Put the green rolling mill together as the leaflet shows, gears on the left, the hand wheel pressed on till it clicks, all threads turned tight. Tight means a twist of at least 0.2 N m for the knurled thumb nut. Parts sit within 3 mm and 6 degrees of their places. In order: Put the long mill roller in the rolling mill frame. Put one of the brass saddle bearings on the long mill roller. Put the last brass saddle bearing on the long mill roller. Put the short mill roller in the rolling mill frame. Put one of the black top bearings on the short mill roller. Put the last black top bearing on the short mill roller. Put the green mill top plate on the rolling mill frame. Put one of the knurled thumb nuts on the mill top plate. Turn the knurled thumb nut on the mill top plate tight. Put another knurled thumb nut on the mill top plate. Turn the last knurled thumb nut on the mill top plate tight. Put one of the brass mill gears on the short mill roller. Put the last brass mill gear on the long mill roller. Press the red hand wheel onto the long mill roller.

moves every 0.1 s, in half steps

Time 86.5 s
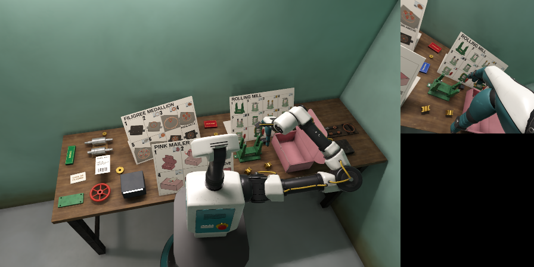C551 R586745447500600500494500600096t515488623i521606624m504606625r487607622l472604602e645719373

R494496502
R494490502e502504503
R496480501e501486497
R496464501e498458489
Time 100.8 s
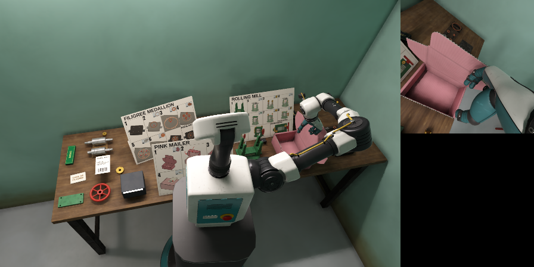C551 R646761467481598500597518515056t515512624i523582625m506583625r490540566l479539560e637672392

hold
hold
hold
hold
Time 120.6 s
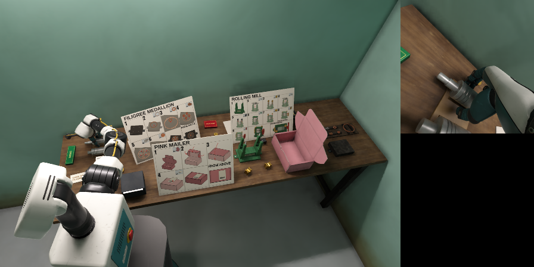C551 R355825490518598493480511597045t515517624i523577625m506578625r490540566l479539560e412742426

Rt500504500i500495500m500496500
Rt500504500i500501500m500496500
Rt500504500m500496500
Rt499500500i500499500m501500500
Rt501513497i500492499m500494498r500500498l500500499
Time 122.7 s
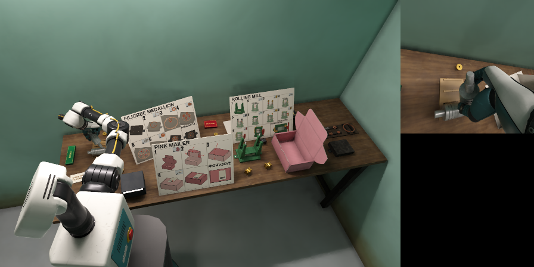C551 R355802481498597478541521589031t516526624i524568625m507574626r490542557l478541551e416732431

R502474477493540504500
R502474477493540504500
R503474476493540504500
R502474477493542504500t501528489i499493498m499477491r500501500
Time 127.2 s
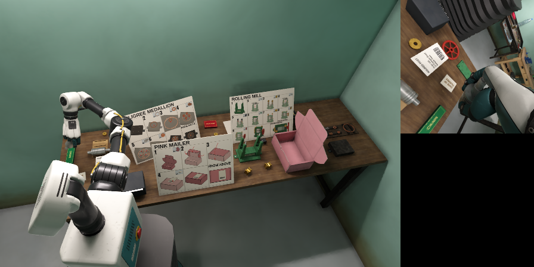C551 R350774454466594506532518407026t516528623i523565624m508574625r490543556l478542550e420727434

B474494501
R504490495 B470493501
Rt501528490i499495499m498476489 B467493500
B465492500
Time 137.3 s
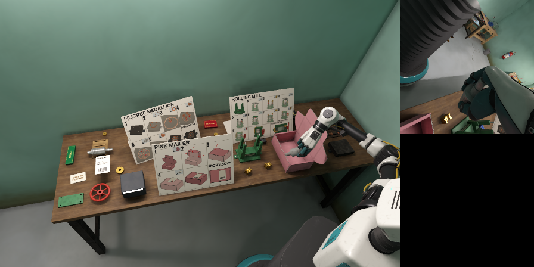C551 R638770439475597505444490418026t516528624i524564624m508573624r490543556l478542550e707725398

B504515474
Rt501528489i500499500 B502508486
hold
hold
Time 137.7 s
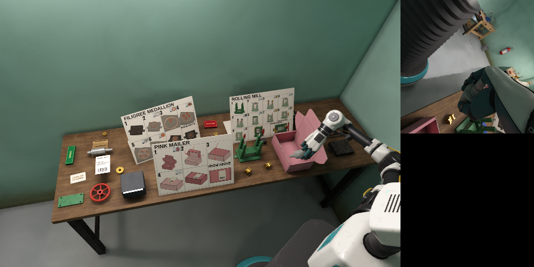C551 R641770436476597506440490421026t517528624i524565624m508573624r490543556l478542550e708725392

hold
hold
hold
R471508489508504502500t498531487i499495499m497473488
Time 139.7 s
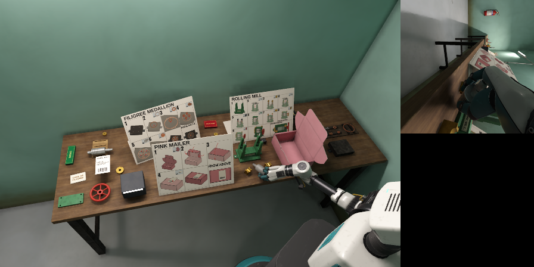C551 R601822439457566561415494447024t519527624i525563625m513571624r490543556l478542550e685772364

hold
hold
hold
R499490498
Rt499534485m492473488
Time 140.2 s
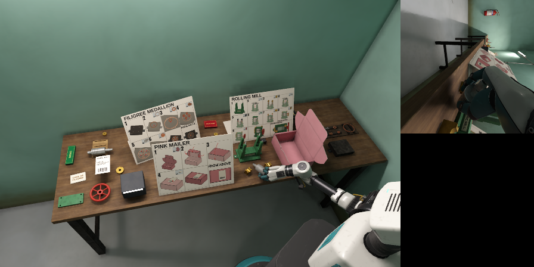C551 R601822439457566561415494447024t519527624i525563625m513571624r490543556l478542550e686772364

hold
R501492497
Rt497530487i497489495m505481492
Rt495531486i497488495m508483495
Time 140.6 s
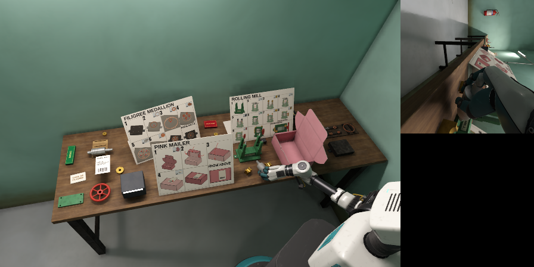C551 R601821439457566561416494447016t526533623i524559624m499567624r490543556l478542550e685771364

R499498496
R499510496506500501500
R501520494i498489496m500481492
R501522494507500503500
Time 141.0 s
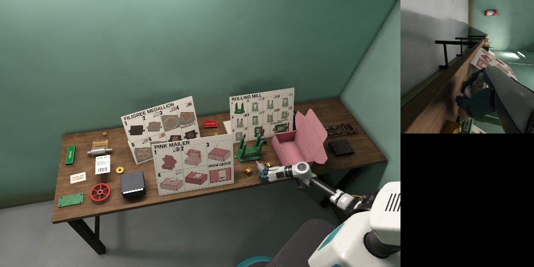C551 R601824439456565562416495447012t527535622i523558623m507566625r490543556l478542550e684772363

R499514496506500501500
Rt494529487m498480492
hold
hold
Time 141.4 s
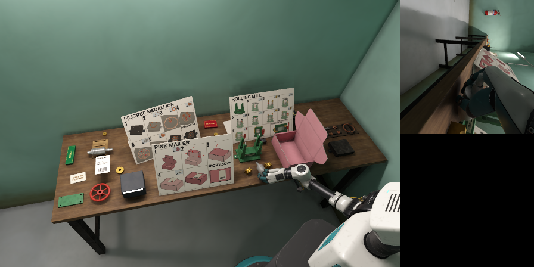C551 R601827439456563564416495447011t527536622i523558623m506566626r490543555l478542550e683773362

hold
R501498497t496515495i499494498m500490496
Rt500499500i500500501m501500500
Rt500498500i500502500m500502500
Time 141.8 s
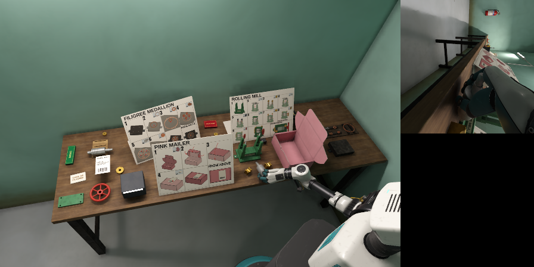C551 R601826439456563564416495447014t527535622i523559624m507567626r490543556l478542550e683773362

Rt500496500i500504500m500504500
Rt497488501i500511500m499509499r500499502l500499501
R502500499t492475502i501523501m499518499r500498504l501498505
Rt488472501i500525500m499518498r500498507l500498504
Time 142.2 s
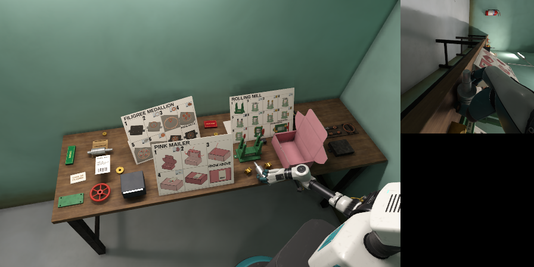C551 R601827439456563564416495447046t522518624i524577625m506581626r490542559l478540553e683773362

Rt487476499i500520499m500509499r500500504l501498506
Rt494495500i500504500m500499500r500500504
Rt499504501i500495501m501495501l501499504
Rt502508501r500500502
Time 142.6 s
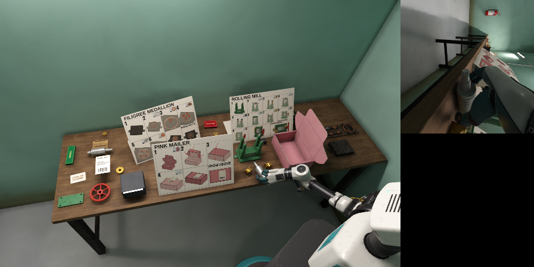C551 R601827439456563564416495447061t514508624i524585625m506584625r490541564l479539558e683774362

Rr500500502
hold
Rr500499501
Rr500499501
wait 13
R497498499
hold
hold
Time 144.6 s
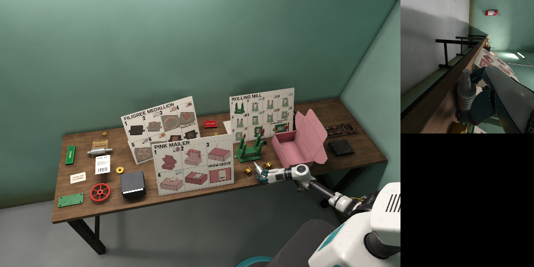C551 R601827439456563564416495447056t515511624i523583625m507583625r490540566l479539559e682774362

hold
R497496499492502496500
R495494503482504491500
R493490504473506485500
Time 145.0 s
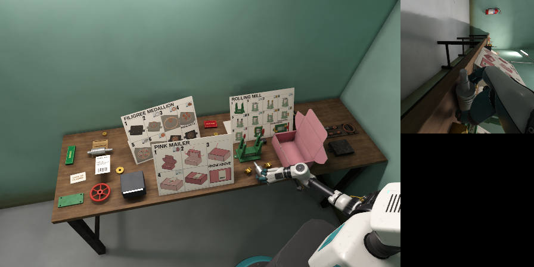C551 R600827439459569560415495448056t515511624i523583625m507583625r490540566l479539559e682773363

R494492506470506481500
R494492506469506480500
R494494506468506481500
R494492506468506481500
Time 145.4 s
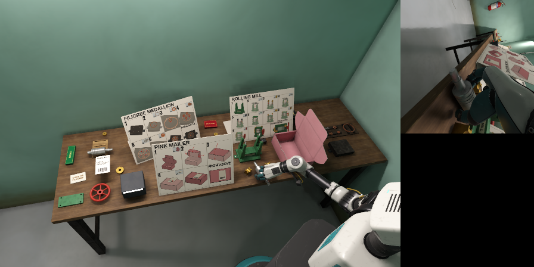C551 R600827440472584545412496453056t515511624i523583625m507583625r490540566l479539559e679771371

R494494506467506479500
R493496504467506479500
R493496504468506481500
R493496504472506483500
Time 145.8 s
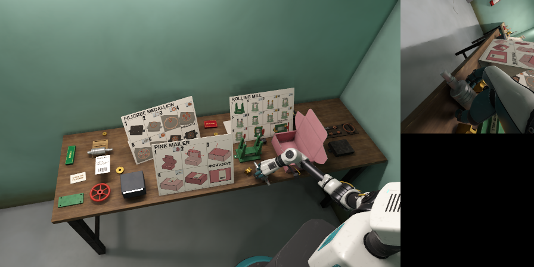C551 R599827441485595527410498457056t515511624i523583625m507583625r490540566l479539559e672769378

R493496504475506485500
R494498502482504488500
R496496501487502492500
R499496498492502496500
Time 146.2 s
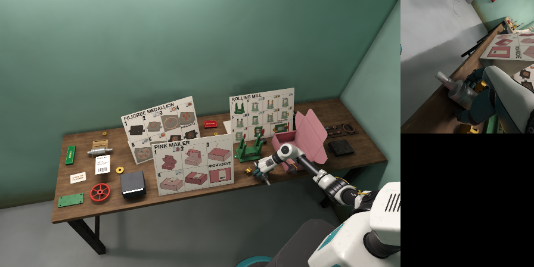C551 R599827441493598516409500459056t515511624i523583625m507583625r490540566l479539559e665767383

hold
hold
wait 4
R502498499
hold
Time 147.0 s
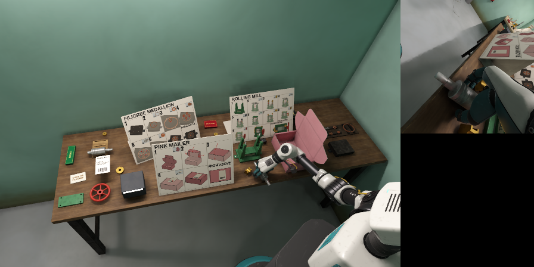C551 R599827441493599515408500460056t515511624i523583625m507583625r490540566l479539559e665767383

hold
hold
Rt500505500i500495500m500495500
hold
Rt500505500i500495500m500495500
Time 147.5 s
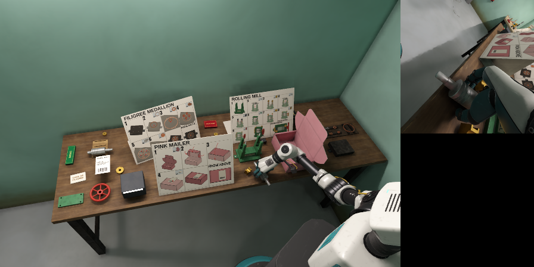C551 R599827441493599515408500460050t515514624i523579625m507579626r490540566l479539559e665767383

Rt500504500i500495500m500495500
Rt500504500i500495500m500495500
Rt500504500i500495500m500495500
Rt500504500i500495500m500494500
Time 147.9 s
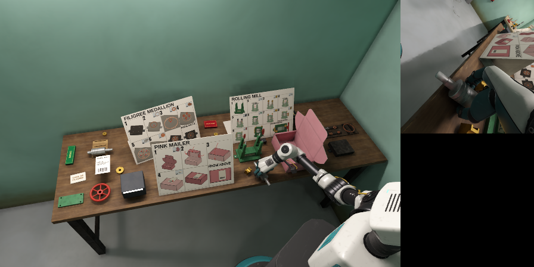C551 R599827441493599515408500460040t515519624i523573625m507574626r490540566l479539559e665767383

Rt500504500i500495500m500499500
Rt500499500i500498500
Rt501513498i500494499m499493498r500500499l500501499
Rt502526493i499488497m499486495r500500497l500501498
Rt503536487i498482495m499481493l501500497
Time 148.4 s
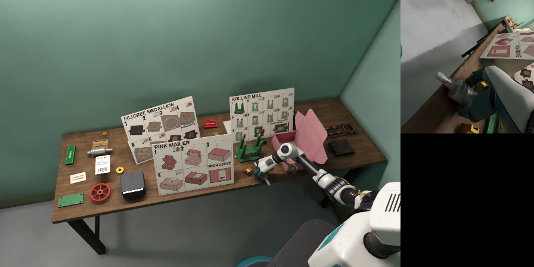C551 R599827441493599515408500460034t515522624i524571626m506572626r490540565l479539558e665767383

R499490498r500500497l501501497
R499458496t503535487i498481494m499480492r500500497
R504422495500498500500m499479492l501500498
R522394490501488502500t503534487r500500497l500500498
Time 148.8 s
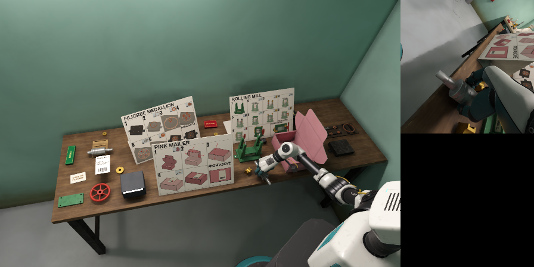C551 R600822441494599515408500460033t516523624i524570625m506571625r490540561l479540555e667766384

R547386480501476502500l500500498
R570394472501464502500
R581402469499458503500t502535487m500481493r500501497l500501498
R585412469498458501500
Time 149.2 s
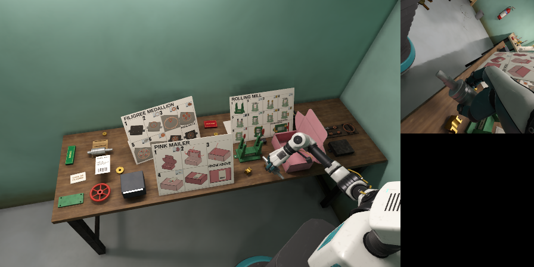C551 R611803437490598514419500442032t516523624i524570625m506571625r490540559l479540553e681759387

R585412469498458501500
R584412467498458501500
R584412467498456501500m498480492r500501499l500501499
R581412469499458498500
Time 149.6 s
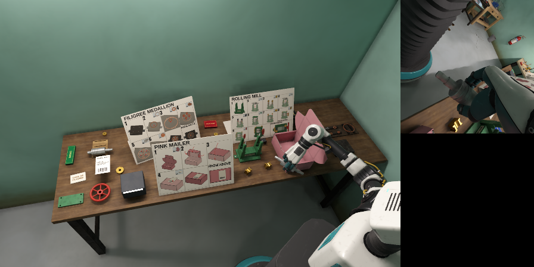C551 R627788431485598510438499422033t516523624i524570625m507571626r490541557l478541552e695747389

R578414469499458498500
R567424474499464498500r499501499
R553438479497470499500
R530460487497482499500
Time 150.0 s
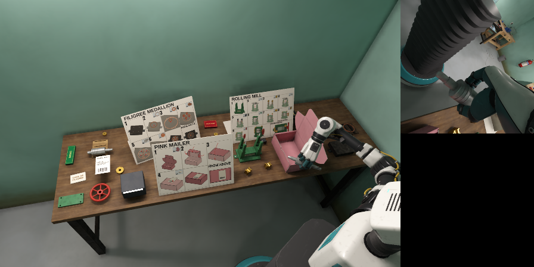C551 R640775427484599506458499409032t516523624i524570625m506571626r490542556l478542551e705732391

R512478492
R501490497500498500500
hold
hold
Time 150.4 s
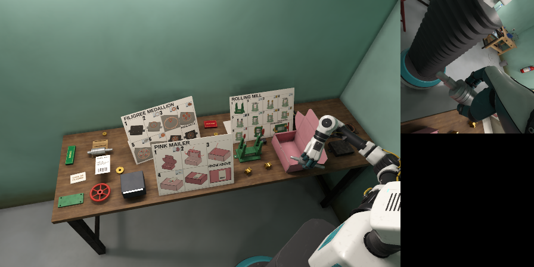C551 R642774426484599505462498408032t516523624i524570625m506571626r490542556l478542551e706730392

B501498503
B505492513
B511482528
B517473542
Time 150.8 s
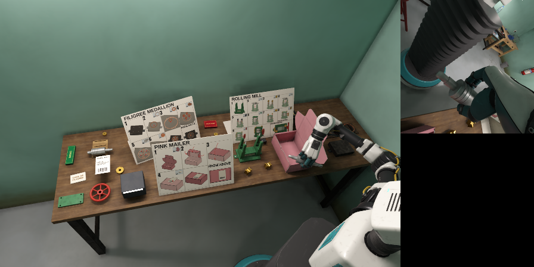C551 R638773429484599505466499406032t516523624i524570625m506571626r490543556l478542551e704730399

B523466554
B527460565
B530457571
B532454576
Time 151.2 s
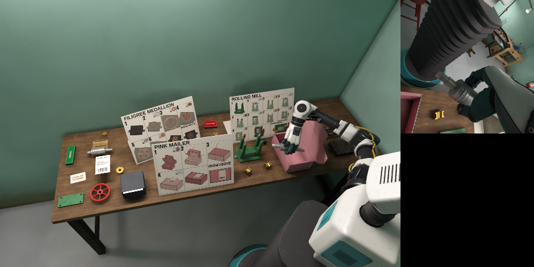C551 R620774451483599501483498402032t516523624i524570625m506571626r490543556l478542551e689731430

B532455576
B530457573
B527461566
B523465557
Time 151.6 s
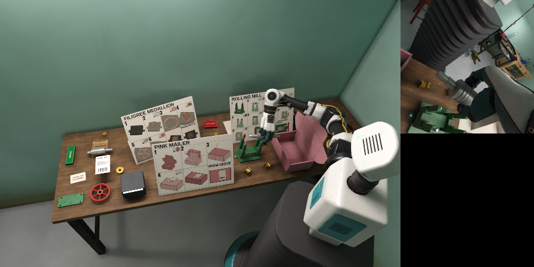C551 R592774468484599498504498400032t516523624i524570625m506571626r490543556l478542551e665730463

B518473545
B513481530
B506491515
hold
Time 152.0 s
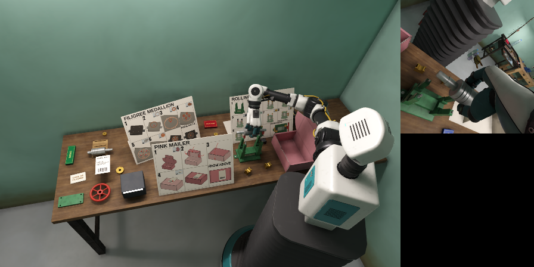C551 R578774475484599496514498401032t516523624i524570625m506571626r490543556l478542551e651730477

hold
hold
hold
hold
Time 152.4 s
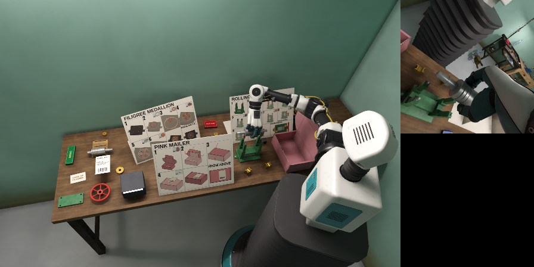C551 R579773473484599496514499401032t516523624i524570625m506571626r490543556l478542551e651730476

hold
hold
Rt501535486r500501500
hold
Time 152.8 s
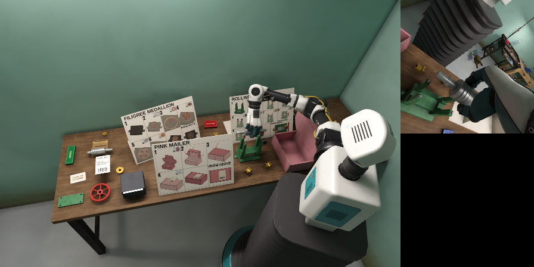C551 R578774474484599496514498401032t516523624i524570625m506571626r490543556l478542551e651730476

hold
R521506505502492499500
R539524515503486501500
R541538514503486501500
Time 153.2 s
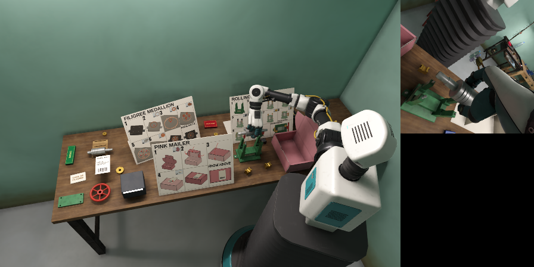C551 R582776475484599496518499402032t515523624i524570625m506571626r490543556l478542551e653728477

R526536506503492501500
R511522498
hold
R499494496
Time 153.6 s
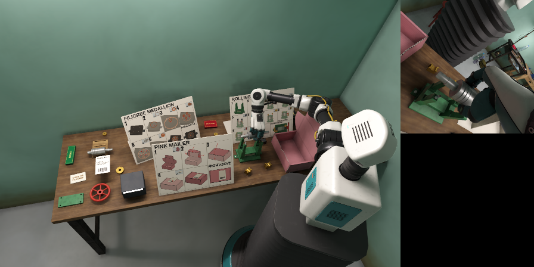C551 R585783476484599497521500402032t515523624i524570625m506571626r490543556l478542551e655728476

hold
hold
hold
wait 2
R498490497
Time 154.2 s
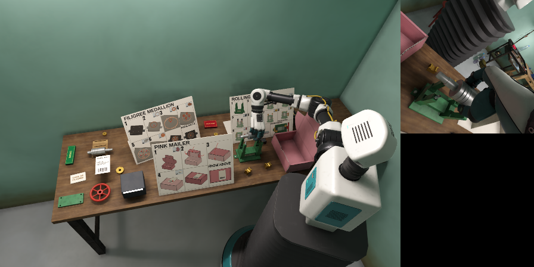C551 R585783476484599497521500402032t515523624i524570625m506571626r490543556l478542551e655728476

hold
hold
R501490497
hold
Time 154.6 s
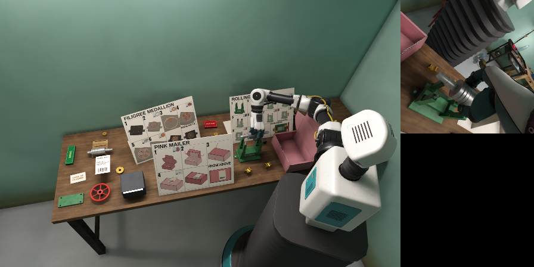C551 R585783476484599497521500402032t515523624i524570625m506571626r490543556l478542551e655728476

R501508497
R499538498500502500500
R499566498501502497500
R498578497501502494500
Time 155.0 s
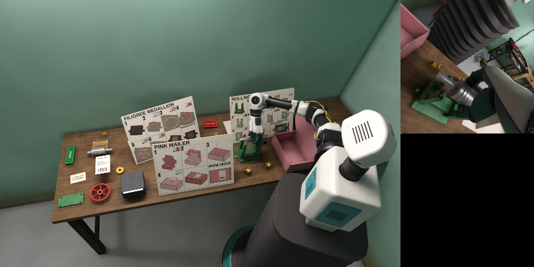C551 R585792476485599497520500402032t515523624i524570625m506571626r490543556l478542551e654735473

R499574496502500492500
R499562496
R501538497502500496500
R501514497t503535487i497481494
